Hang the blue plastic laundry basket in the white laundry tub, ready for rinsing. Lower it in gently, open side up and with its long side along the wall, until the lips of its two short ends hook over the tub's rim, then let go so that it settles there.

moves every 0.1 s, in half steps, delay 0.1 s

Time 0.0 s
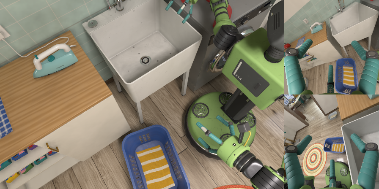C565 R520676432437545436429500570102e586711486 L535671298444532577581503558102e610708254

hold
R497508490501498496500
R496522476501494489500
R490544453503488479500
R486564431502484468500
R483582411505480462500
R482592399506478459500
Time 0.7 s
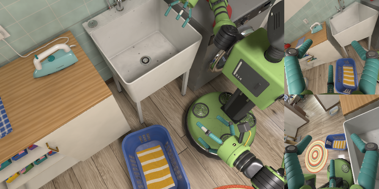C565 R518683425447552433425508565102e582708487 L535671298444532577581503558102e610708254

R483598393508476459500
R484600391506476459500
R486602390506476461500e412464496
R488602390507478463500
R490602391508480467500
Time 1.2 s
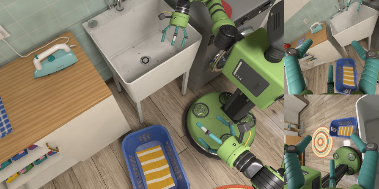C565 R515703404476567429420527553102e567700487 L535671298444532577581503558102e610708254

R492602390508480469500
R494602390509482473500
R496602387510482475500
R496602387509484479500
R498600389510486481500
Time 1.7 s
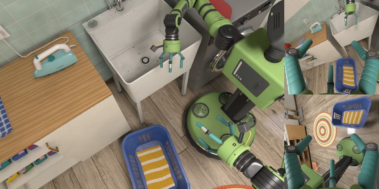C565 R513723382500574432420541545102e543695479 L535671298444532577581503558102e610708254

R500600388511488485500
R502600388512488489500
R504600387511490493500
R506600389511492495500
R508600388510494499500e416534383
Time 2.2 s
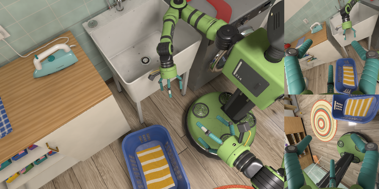C565 R513743360514578439421546541102e520699460 L535671298444532577581503558102e610708254

R510600388513496501500e424534375
R512600387512500505500e435534370
R515598389515502509500
R518600388514504513500
R521598389515506517500
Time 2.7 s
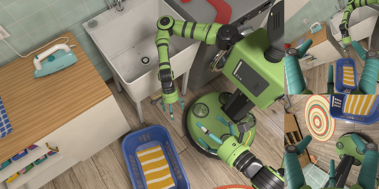C565 R516763338514583446420542543102e507706435 L535671298444532577581503558102e610708254

R523598389516510521500
R525596390517512525500
R526592392515516527500
R529590397516518529500e526550345
R526576411513518528500
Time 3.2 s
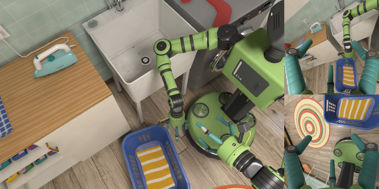C565 R521783316499590456418525552102e506717405 L535671298444532577581503558102e610708254

R523560428511516526500
R512536451507512519500
R506520474
hold
hold
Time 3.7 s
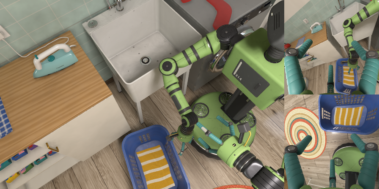C565 R524793305484592463421510560102e511722389 L535671298444532577581503558102e610708254

hold
hold
L500502500
R500506500e500506500 L500508500e500508500
R500516500e500514500 L500516500e500516500
R500528500e499526498 L500528500e500528500
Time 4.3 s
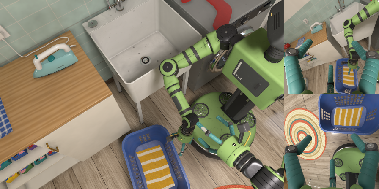C565 R524794305483591463421510560102e511722389 L535672298444532577581503558102e610709254

R500538500e499538498 L500538500e500538500
R500548500e500548500 L500548500e500548500
R500556500e500554500 L500556500e500554500
R500564500e502560499 L500564500e502562499
R500568500e502562499 L500568500e504564499
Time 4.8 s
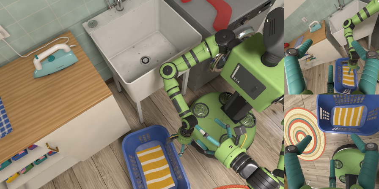C565 R524803304483591463421510560102e511732389 L535681298444532577581503558102e610718254

R500564500e502562499 L500564500e502562499
R500562500e502560499 L500562500e502560499
R500556500e500556500 L500556500e500556500
R500556500e500556500 L500556500e500556500
R500556500e500556500 L500556500e500556500
